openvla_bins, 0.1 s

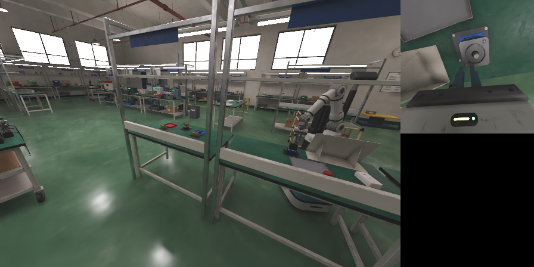R 1010 62 1381, -3 93 37, -81 -24 53, 14. Base. Camera 1492, 3 -93 -37

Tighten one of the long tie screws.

127 130 129 128 128 128 0 128 128 128
